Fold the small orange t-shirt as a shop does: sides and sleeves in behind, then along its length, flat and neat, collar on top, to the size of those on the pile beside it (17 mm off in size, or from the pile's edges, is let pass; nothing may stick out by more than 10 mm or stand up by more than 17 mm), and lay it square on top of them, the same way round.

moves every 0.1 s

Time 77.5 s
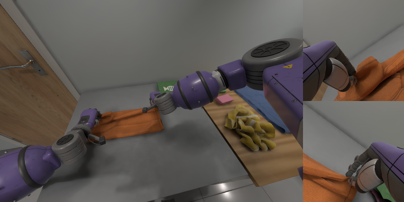C547 R504614349497598519481480596000t516545621i525555625m504554624r487550622e573530308 L433610324491588547517548414000t511455622i517443625m503444625r487451621e386565229 E489547

R500494502498500500500 L499484508497500499500
R500494502 L499484509497500499500
R499494503499500500500 L499486510497500499500
R499494504498500500500 L498487514495500499500
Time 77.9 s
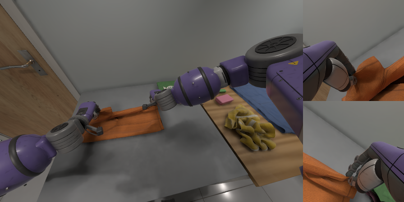C547 R503612350496598517481482597000t516545621i525555625m504554624r487550622e573528308 L433603328492590543517543412000t511455622i517443625m503444625r487451621e386563233 E489547

R499495505497500499500 L497488518494500499500
R499496507497500499500 L496488523492500499500
R498496509497500499500 L496489526491500499500e504490525
R498496509497500499500 L496491527491500498500
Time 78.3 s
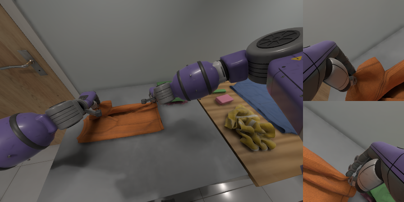C547 R503610353498599513481487597000t516545621i525555625m504554624r487550622e572526309 L431599336493594533518534408000t511455622i517443625m503444625r487451621e387559241 E489547

R498497509497500500500 L496494526491500498500
R498499510497500500500 L496498526492500498500
R498501510497500499500 L496502525493500499500
R498503509498500499500 L496505524493500499500
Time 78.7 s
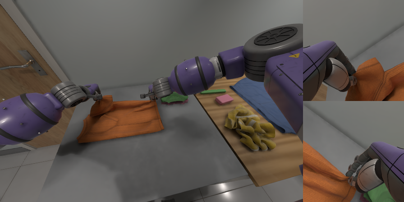C547 R502610357499600508481492598000t516545621i525555625m504554624r487550622e569524309 L430599348496598520519520404000t511455622i517443625m503444625r487451621e391558252 E489547

R497504509498500500500 L497507523493500498500
R497505509498500500500 L497509521493500499500
R498505508498500500500 L497510518494500499500
R499505507498500500500 L497510515495500499500
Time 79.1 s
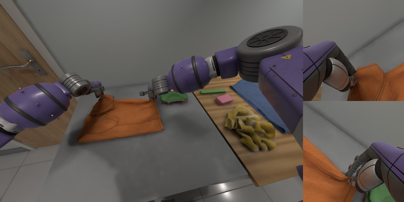C547 R501612361499600505481495598000t516545621i525555625m504554624r487550622e567525310 L429603356499600509519509402000t511455622i517443625m503444625r487451621e397557260 E489547

R499505506498500499500 L498510513496500499500
R499506505498500499500e497507501 L498511511496500499500
R499507505498500500500e499510501 L498512510496500500500e509498511
R500507505498500500500e499507500 L498512509497500500500
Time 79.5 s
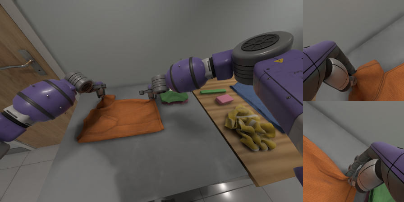C547 R501614363500600502481498598000t516545621i525555625m504554624r487550622e565528310 L428607361499600503519503402000t511455622i517443625m503444625r487451621e401557265 E489547

R499505505 L499510508497500499500
R499505503499500500500 L499508505
R499503502499500500500 L499505504499499500500
hold
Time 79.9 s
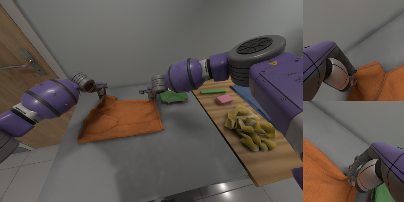C547 R500616364500600500481500598000t516545621i525555625m504554624r487550622e564529311 L427611363500600500519500402000t511455622i517443625m503444625r487451621e404558268 E489547

hold
hold
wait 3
R501500496 L500498496501500500500
R502499493501500500500 L501495492503500501500
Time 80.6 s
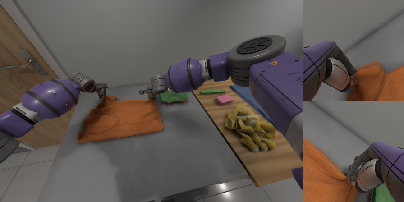C547 R500616363500600500481500598000t516545621i525555625m504554624r487550622e564529311 L427610362500600501520501402000t511455622i517443625m503444625r487451621e404558267 E489547

R502498493502500500500 L501492491504500501500
R501497496 L501491491505500501500
R501496497501500500500 L501490490505500501500
R501495496502500500500 L501490489505500501500
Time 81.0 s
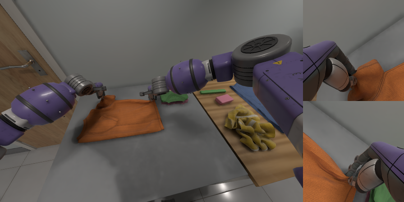C547 R501615361500600502481498598000t516545621i525555625m504554624r487550622e566529310 L428607358498600508519508402000t511455622i517443625m503444625r487451621e399558263 E489547

R501495495502500501500 L501490488506500501500
R501496495502500501500 L502490486506501501500
R501496494502500500500 L503491484507501501500
R501496494502500500500 L503492483507500501500
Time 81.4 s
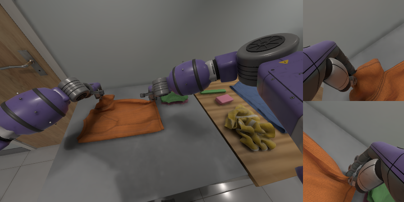C547 R502613359499600506481494598000t516545621i525555625m504554624r487550622e568528310 L429602353497598518518518403000t511455622i517443625m503444625r487451621e394558256 E489547

R501497493502500501500 L503493482507500501500
R502497493502500501500 L503494481507500502500
R502498492502500500500 L503496481507500502500e490500482
R501498492503500500500 L503498480508500501500e491501481
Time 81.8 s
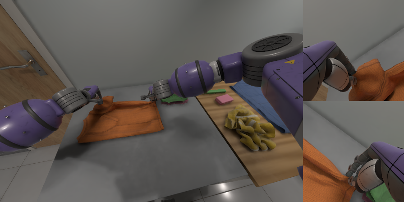C547 R502612356498600509481491598000t516545621i525555625m504554624r487550622e571528309 L430599345494596528518529406000t511455622i517443625m503444625r487451621e390559248 E489547

R501499492503500500500 L503501479508500501500e492503480
R502500491502500501500 L503502479508500502500
R502501491502500501500 L503504479508500502500
R502501492502500500500 L503505480507500501500
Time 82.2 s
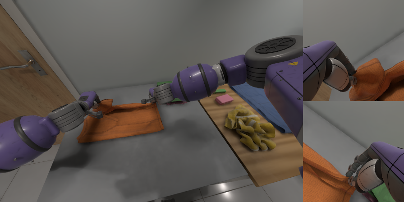C547 R503612353497599513481487597000t516545621i525555625m504554624r487550622e573529308 L431600337492591540517541410000t511455622i517443625m503444625r487451621e387561240 E489547

R502501493502500500500 L503508481507500501500
R502502493502500500500 L503509482508500502500
R502503493502500500500 L503510483507500502500
R501504493503500501500 L502511484507500501500
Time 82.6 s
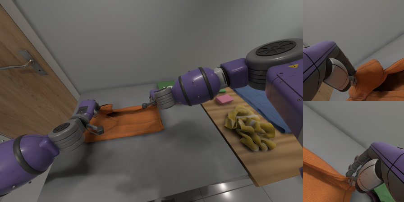C547 R504612350497599516481484597000t516545621i525555625m504554624r487550622e574530308 L432603329490586550516551415000t511455622i517443625m503444625r487451621e386564232 E489547

R501504493 L502512486507500501500
R501504494502500500500 L502513487507500501500
R501504495502500500500 L502513489506500501500
R501504495502500500500 L501513490506500501500e502506493
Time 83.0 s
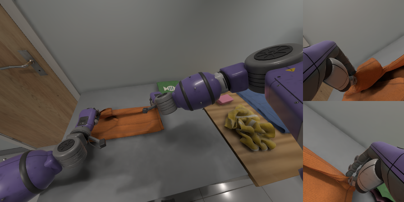C547 R504614347496598519481480596000t516545621i525555625m504554624r487550622e575533308 L433608324489581558515559421000t511455622i517443625m503444625r487451621e387568226 E489547

R502504496 L501512492505500501500
R501504496501500500500 L501512493505500501500
R501504497502500501500 L501511495505500501500
R500504498 L501509496504500501500
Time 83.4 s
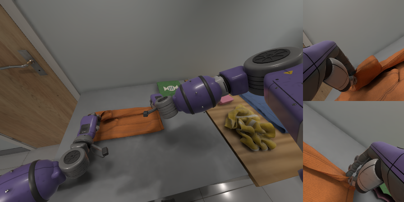C547 R504615346496598521481478596000t516545621i525555625m504554624r487550622e576534307 L433612321488576564515565425000t511455622i517443625m503444625r487451621e388570224 E489547

R500502499 L500505498
hold
hold
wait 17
R500500501t503522489i495484493m501492497r500501500 L500499501t507477488m502509495
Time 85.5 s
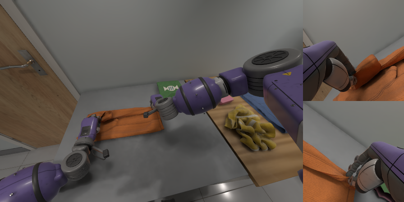C547 R504616345495597522481478596000t516545621i525555625m504554624r487550622e576535307 L433614320487574566514567427000t511455622i517443625m503444625r487451621e389571223 E489547

R500499502t501513494i495489495m500496498r500503500 Lt506486494i503515494m502506497r500497501
R500499503t500497501i497500499m500504500r500507500 L500498502t505503501i504502499m501498499r500492500
R499499503t500491503i498503500m500504501r500508500 L500498503t503509503i503499500m500498500r500492500
R499499503t500483503i499509500m500510501r501507499 L499498503t502516503i502492500m500492500r500490500
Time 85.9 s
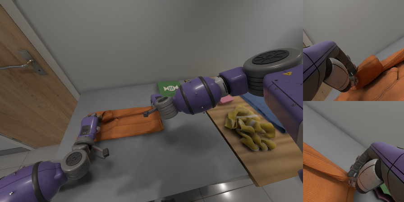C547 R504616346495597522482478596000t515541623i521556625m504557625r487556622e575535307 L433613321487574566514567427000t514458623i521444625m504443625r487444621e389571223 E489547

R499499503t500489502i499505501m500504501r500505500 L499498502t502512502i501495500m500497500r500496500
R500499503t500491500i500507500m500507500r500508500 L499498502t501509500i500493500m500494500r500493500
R500499503t500498500i500502500m500501500r500505500 L500498502t500501500i500499500m500499500r500497500
R499499503t500494500i500506500m500506500r500508500 L500498502t499505500i500494500m500493500r500492500
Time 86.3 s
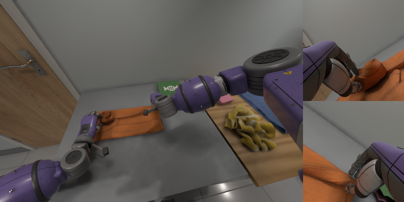C547 R504615348495597522482478596020t515529624i521564625m504564625r488564621e575534307 L433613322487574566514567427019t516471624i521436625m504437625r487437621e389571224 E489547

R499499502t500498500i500502500m500502500r500503500 L500498502t499502500i500498500m500497500r500497500
R499499502t500494500i500506500m500507500r500507500 L499498502t500507500i500493500m500493500r500493500
R500499503t500499500i500502500m500502500r500502500 L499498502t500502500i500498500m500499500r500499500
R500499503t500494500i500507500m500506500r500506500 L500498502t500506500i500493500m500494500r500494500
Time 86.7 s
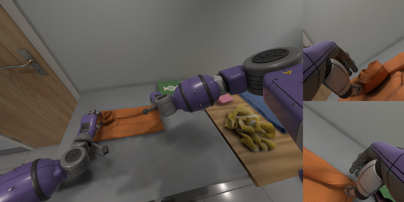C547 R504615349495597522481478596030t515524624i521569625m504570625r488570621e575534307 L433612323487574566514567427030t515476624i521431625m504431625r487430621e389571224 E489547

R500499503t500498500i500502500m500502500r500502500 L500497502t500502500i500498500m500498500r500498500
R499499503t500493500i500506500m500506500r500506500 L500497503t500507500i500493500m500493500r500493500
R499499503 L499498502
Ri500504500m500504500r500504500
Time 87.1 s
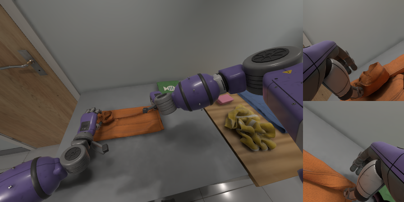C547 R503614350496597522481478596042t515518624i521575625m504575626r487576621e575534308 L433611324487574566514567427042t515481624i521425625m504425625r487424621e388570225 E489547

hold
hold
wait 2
L500499501498500500500t500501500m500499500r500499500
R500499500498500499500 L501497502496500499500t500502500i500498500m500498500r500498500
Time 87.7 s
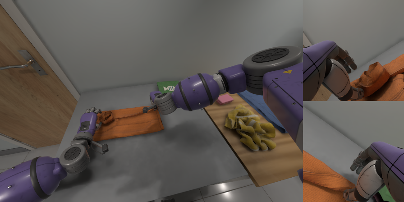C547 R503614350495597522481478596045t515517624i521577625m504577626r487577621e575534308 L433611324487575565514566426045t515483624i521423625m504423625r487423621e388570225 E489547

R500499501496500499500e495491502 L501494504493500498500
R499498502495500499500e495490502 L500493506491500498500t500502500m500498500r500498500
R499498502494500499500 L501491507488500498500t500502500i500498500m500498500r500498500
R499498502493500499500 L502490507486500498500t500502500m500498500r500498500
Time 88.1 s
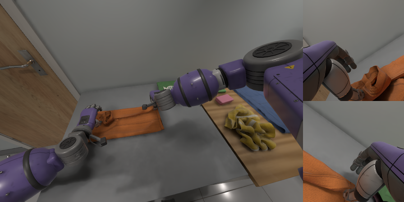C547 R503614350497599515481485597045t515517624i521577625m504577626r487577621e573530308 L433608326490583554516555418049t515485624i521421625m504421625r487420621e387567229 E489547

R500497502493500498500 L502489508484500497500t500503500i500497500m500498500r500498500
R500497502492500498500 L502489509483500496500m500498500r500498500
R499498502492500498500 L502490509483500496500t500503500i500497500m500497500r500497500e500486523
R499498502493500499500 L503492508483500497500e501487523
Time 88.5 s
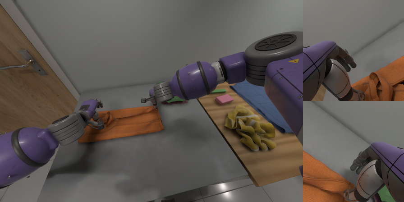C547 R503613351500600503481497598045t515517624i521577625m504577626r487577621e571527309 L434604329494594533518533408055t514488624i521418625m504418625r487418621e387562237 E489547

R499498502493500499500 L502494507484500497500t501503500i500498500m500497500r500497500e503489522
R500499502493500499500 L503496507485500497500i500498500
R500500502494500499500 L502498506486500497500t500502500m500498500r500498500
R500500502494500499500 L502499506487500497500t500502500i499497500m500498500r500498500
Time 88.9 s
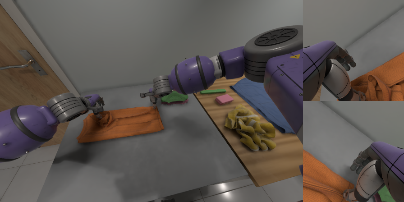C547 R503612351501600494481507598045t515517624i521577625m504577626r487577621e570525309 L435602331498599511519511402060t515491625i522416625m504415625r487415621e389558246 E489547

R499500501494500498500 L502501506487500498500t500502500r500498500
R499500501494500498500 L503501506487500498500t500503500i500497500m500498500r500498500
R499501501494500499500 L503501506486500497500t500502500r500498500
R500501502495500499500 L503502506487500497500t500502500i500498500m500498500r500498500
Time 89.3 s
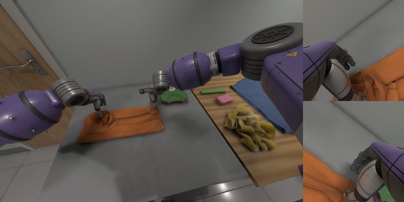C547 R503613351503599485481516597045t515517624i521577625m504577626r487577621e567524310 L437603332502600491519491402066t515494625i521413625m504413625r487413621e392557254 E489547

R500502502495500499500 L503502507487500498500
R499502501495500499500 L503503506488500498500t500502500i500499500m500498500r500498500
R499502501495500499500 L503502504489500498500
R499501501496500499500 L502503503490500498500t500501500
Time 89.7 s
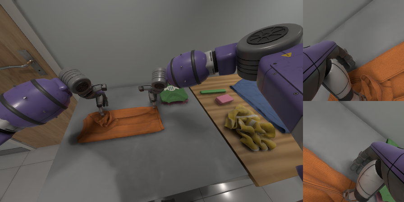C547 R503613352504597478482523596045t515517624i521577625m504577626r487577621e565524310 L438604334505597475518474405068t515495625i521411625m504411625r487411621e397556261 E489547

R500501500 L501503503492500498500
R500502500499500500500 L500504503493500499500
R501502500 L500506501494500499500
R500502499 L501508499495500499500
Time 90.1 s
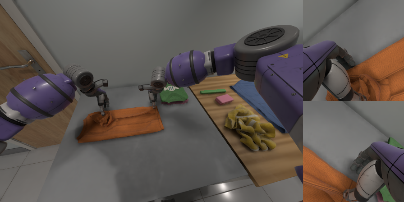C547 R503614352505597475482526595045t515517624i521577625m504577626r487577621e564525310 L438605335508592462517461409069t515495625i521411625m504411625r487410621e401556266 E489547

R500502498 L501509498497500500500
R501502497 L500508497498500500500
R501502496 L500506495
R501501495 L501503494
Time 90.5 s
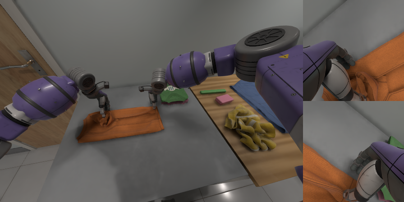C547 R503615351505597475481526595045t515517624i521577625m504577626r487577621e565525310 L439609333508591459517458411069t515495625i521411625m504411625r487410621e402557266 E489547

R501501494 L501502492e495498496
R501501494 L501501490
R502501493e500496500 L501501489
R502500492 L501502487
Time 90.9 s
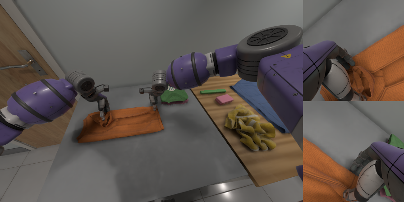C547 R503615348505597475482526595045t515517624i521577625m504577626r487577621e566524310 L439609330508591459517458411069t515495625i521411625m504411625r487410621e399557263 E489547

R501500491 L502501486
R502501490 L502501485
R502501490 L502501484
R502500489 L502501483
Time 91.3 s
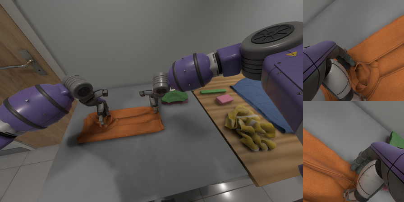C547 R504615344505597475482526595045t515517624i521577625m504577626r487577621e567523310 L440610323508591459517458411069t515495625i521411625m504411625r487410621e396558259 E489547

R502500489 L501501483
R503501489 L501501483
R502501489 L501501483
R502500489 L502501482
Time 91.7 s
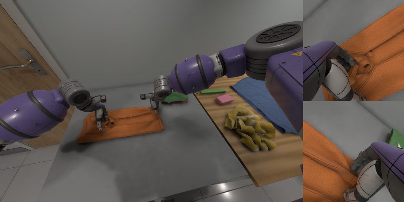C547 R505616339505597475482525595045t515517624i521577625m504577626r487577621e570523309 L441610315508591459517458411069t515495625i521411625m504411625r487410621e393558254 E489547

R503500489 L502500482
R503500489e507503498 L502500483
R502501489e508507498 L501500484
R502501489e507508498 L501501484
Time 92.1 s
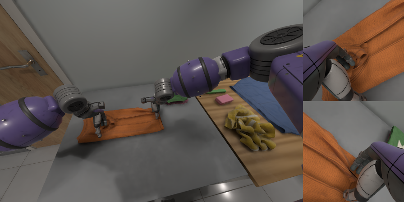C547 R506616334505597475482525595045t515517624i521577625m504577626r487577621e572524308 L441610308508591459517458411069t515495625i521411625m504411625r487410621e390558250 E489547

R502501490 L501501485
R501499491 L501500487
R501501491 L501500488
R502500493 L501500490
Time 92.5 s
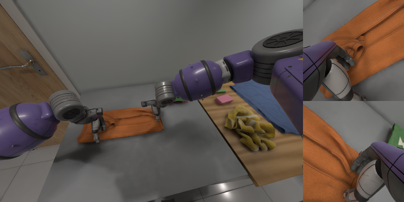C547 R507616330505597475482525595045t515517624i521577625m504577626r487577621e574526308 L442611302508591459517458411069t515495625i521411625m504411625r487410621e388558246 E489547

R502500494 L501500492
R501499495 L500500493
R502496495 L500497494
R503491496 L500493495501500500500
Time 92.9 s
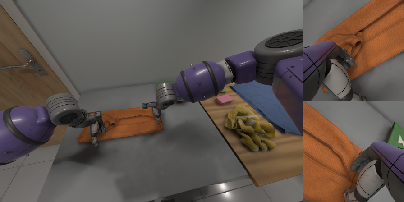C547 R508615328505597475482526595045t515517624i521577625m504577626r487577621e576525307 L442610299508591459517458411069t515495625i521411625m504411625r487410621e387558244 E489547

R504485497501500500500 L500487496503500500500
R505480497502500501500 L500483496504500501500
R506478497503500501500 L500482496504500501500
R506479498 L500483497503500501500
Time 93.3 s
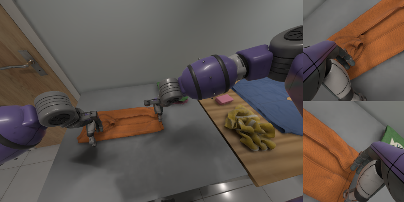C547 R510608327504597478481522596045t515517624i521577625m504577626r487577621e580521305 L442604297507593464518463409069t515495625i521411625m504411625r487410621e386555242 E489547

R505483499502500500500 L500486498502500500500
R503488499 L500491499502500500500
L500496499
R501498500
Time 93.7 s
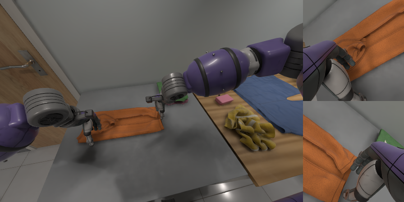C547 R511602326504598480481521596045t515517624i521577625m504577626r487577621e583519304 L442600297507594467518466408069t515495625i521411625m504411625r487410621e385553242 E489547

hold
L500500500
B500500501
B501500508
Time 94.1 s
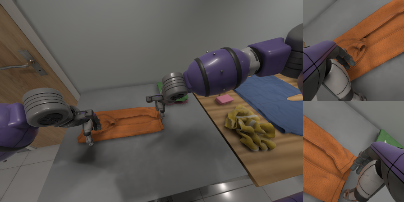C547 R511602326504598480481521596045t515517624i521577625m504577626r487577621e583519303 L442600296507594467518466408069t515495625i521411625m504411625r487410621e385553242 E489547

B504500520
B508499535
B511499548
B514500559
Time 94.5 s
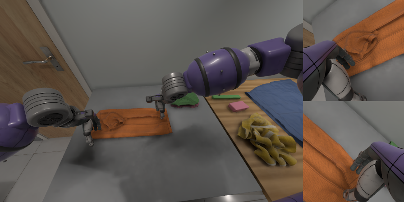C547 R511602326504598480481521596045t515517624i521577625m504577626r487577621e585519301 L442599296507594467518466408069t515495625i521411625m504411625r487410621e385553243 E489547

B515500567
R499500500 B517500573
B517500574
B516500572
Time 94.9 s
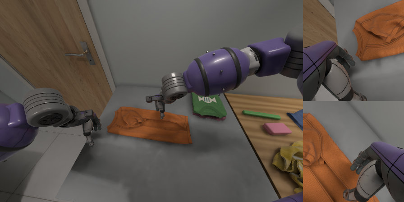C547 R511602326504598480481521596045t515517624i521577625m504577626r487577621e583519304 L442600296507594467518466408069t515495625i521411625m504411625r487410621e385553241 E489547

B515499567
B513499561
B511500550
B508500538
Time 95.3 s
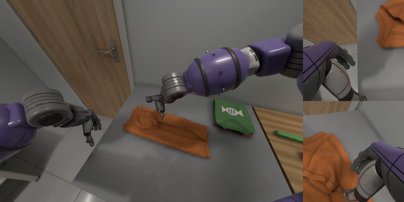C547 R511602326504598479481521596045t515517624i521577625m504577626r487577621e583518303 L442600296507594467518466408069t515495625i521411625m504411625r487410621e385553241 E489547

B505500523
hold
hold
hold
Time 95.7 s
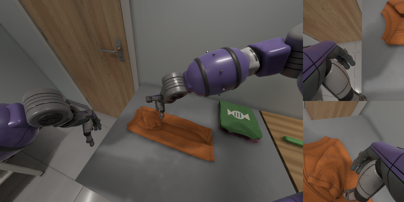C547 R511602326504598480481521596045t515517624i521577625m504577626r487577621e583519304 L442600296507594467518466408069t515495625i521411625m504411625r487410621e385553242 E489547

hold
hold
R498502500498500500500
R497505500497500499500
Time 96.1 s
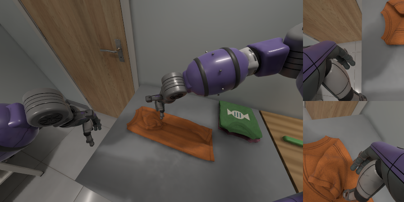C547 R511603326504597478481522596045t515517624i521577625m504577626r487577621e583519304 L442600297507594466518466408069t515495625i521411625m504411625r487410621e385553242 E489547

R494508500495500499500
R492511500493501499500
R491513499492501499500
R492514499493500499500
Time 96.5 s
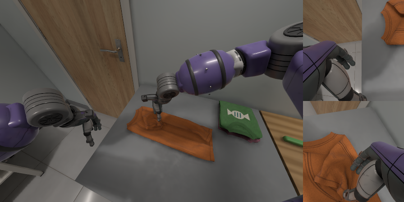C547 R508607326505595469483531593045t515517624i521577625m504577626r487577621e578521306 L442600296507594466518466408069t515495625i521411625m504411625r487410621e385553242 E489547

R494514499494500499500
R495513498496500499500
R497510497498500499500
R499509497
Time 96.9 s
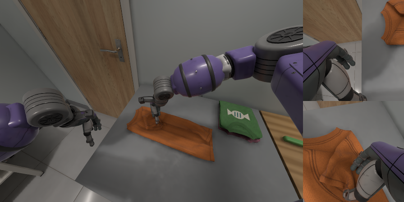C547 R506613324507593463483538591045t515517624i521577625m504577626r487577621e574524308 L442600296507594467518466408069t515495625i521411625m504411625r487410621e385553242 E489547

R501508497
R501506496
R501503495
R501501493
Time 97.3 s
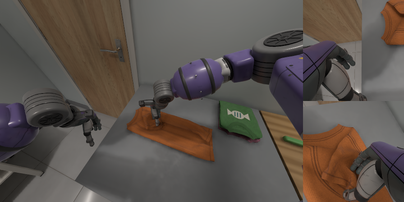C547 R506615323507593463483537591045t515517624i521577625m504577626r487577621e574525308 L442600296507594466518466408069t515495625i521411625m504411625r487410621e385553242 E489547

R501500491
R501500489
R501500488
R500500487
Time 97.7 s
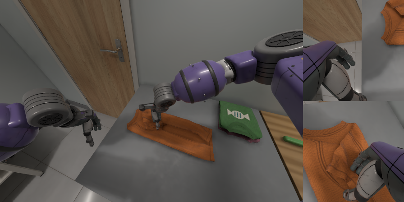C547 R507615318507593463483537591045t515517624i521577625m504577626r487577621e575526308 L442600296507594466518466408069t515495625i521411625m504411625r487410621e385553242 E489547

R500500486e500498500
R500500485e500498500
R501500486e500498500
R502500486e503501499
